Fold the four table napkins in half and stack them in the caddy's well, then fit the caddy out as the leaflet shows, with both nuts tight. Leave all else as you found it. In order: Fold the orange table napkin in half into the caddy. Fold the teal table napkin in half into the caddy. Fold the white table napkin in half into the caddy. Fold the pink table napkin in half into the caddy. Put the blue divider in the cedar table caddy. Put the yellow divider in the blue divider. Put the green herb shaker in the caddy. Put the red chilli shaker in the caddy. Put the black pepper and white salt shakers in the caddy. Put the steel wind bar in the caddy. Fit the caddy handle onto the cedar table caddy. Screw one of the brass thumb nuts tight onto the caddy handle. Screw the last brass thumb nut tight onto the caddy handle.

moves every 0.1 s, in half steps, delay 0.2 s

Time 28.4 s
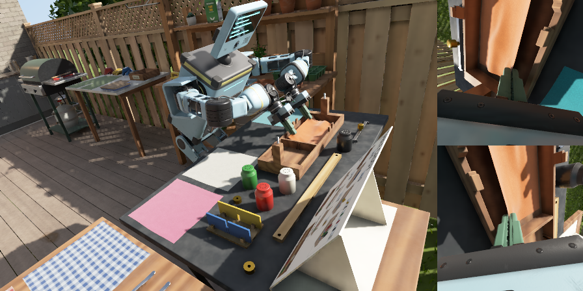C528 R561645519545582464564443448002e484590482 L587644552544582464436557551002e604592637

R493492504498500501500 L495494505
R495494503 L495496505
hold
R498500501 L499498502
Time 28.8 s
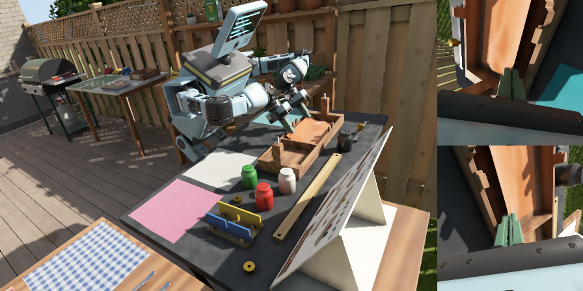C528 R559644520544582464564443449002e485589482 L586643553545582464436557551002e604591637

hold
hold
hold
R503494497 L502496499
R505486495 L505488497
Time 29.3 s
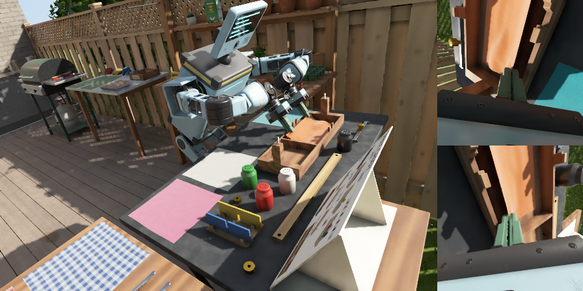C528 R559644520544582464564443449002e485589482 L586642554545582464436557551002e604591637

R508474492 L510476492
R513464489 L515464490
R517454484 L518454486
R519450482501500498500 L521448483
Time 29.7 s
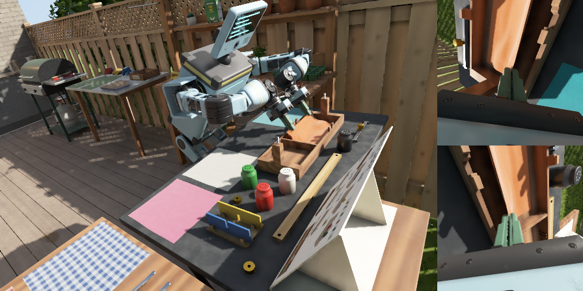C528 R561639519544582464564443449002e484587482 L588637552545582464436557551002e604589637

R520446481 L523448483e497468497
R522446481e497470503 L523448483e497468497
R521446483e500466506 L523446483e495472496
R521446483 L523446483e495472496
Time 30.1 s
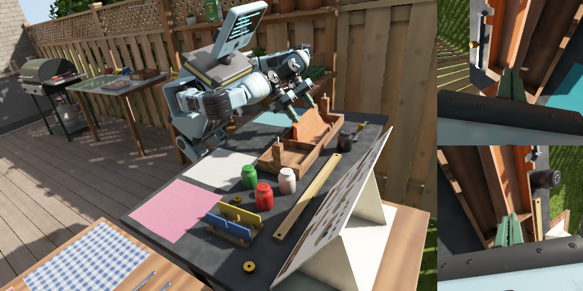C528 R565628515545582464564443449002e484582482 L592627548545582464436557551002e604583637

R522450481 L523450483
R524452480 L526452480
R527456476 L531458479
R530464475 L533464476
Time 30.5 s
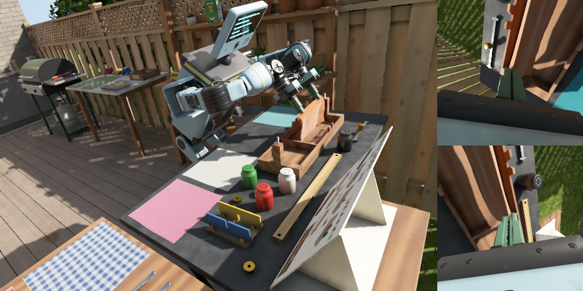C528 R570616511545582464564443449002e484577484 L597615544545582464436557551002e602578635

R535470472 L536470473
R537478471 L538478473
R538484469 L541486472
R538492467 L541492470
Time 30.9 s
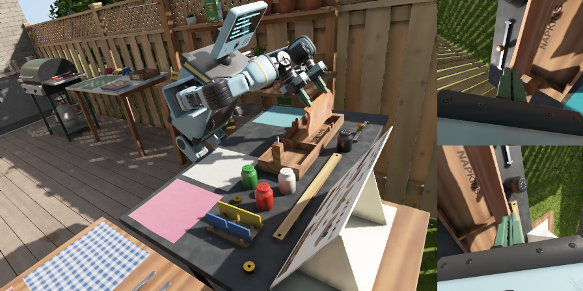C528 R577610506545582464564443449002e486575485 L603609539545582465436557551002e601576633

R540498467e514500510 L541498470
R540502467e519498513 L541502472
R537504471 L538508473
R530510475 L533512478
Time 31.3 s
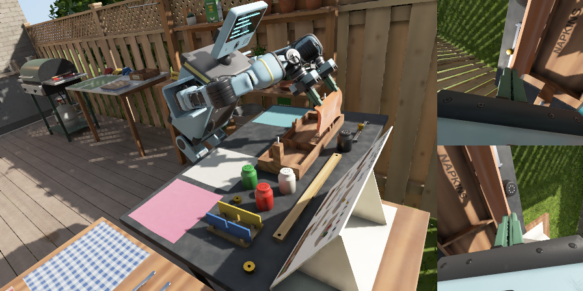C528 R586609499545582464564443449002e491575488 L612608532545582464436557551002e600576627

R522520481 L523518483
R512528487 L515526490
R506532493 L509534496
R501534496 L504536501e503510503
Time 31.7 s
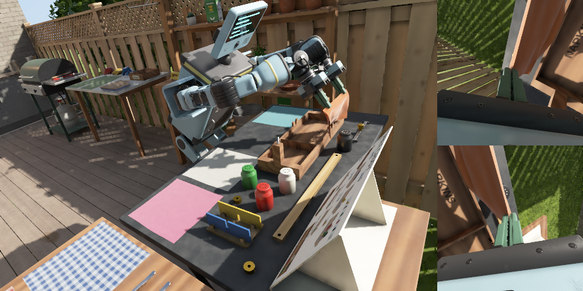C528 R591611495545582464564442449002e493576490 L617610528545582464436557551002e599578624

R498536499 L499536504
R493534502 L496534507
R488530507 L491532510
R482528512 L486528515
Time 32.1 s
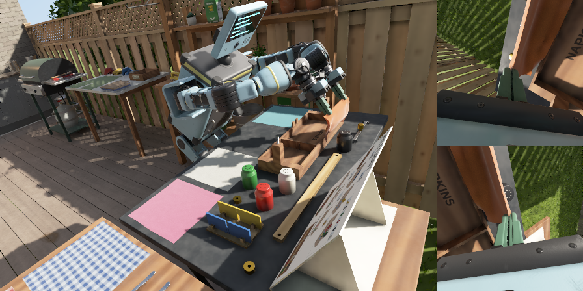C528 R591619495545582464564442449002e493580489 L617618528545582464436557551002e600581625

R477526515 L480524519
R477522517 L478522521
R475522516e486500490 L478522521
R474522518 L476522520
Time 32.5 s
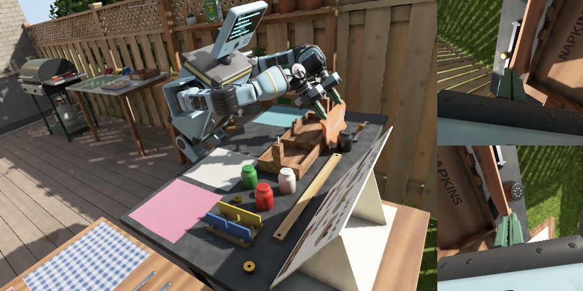C528 R587623498545582464564442449002e492582487 L614622531545582464436558551002e601583627

R474522518 L476522520
R474522518 L478522521
R474522518 L478522521
R474522518 L476522520
